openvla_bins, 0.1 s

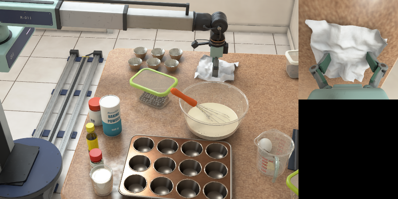R 285 -131 1876, 3 78 63, 12 -63 77, 96. Base. Camera 1988, -3 -78 -63

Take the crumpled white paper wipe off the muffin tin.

128 128 128 128 128 128 255 128 128 128
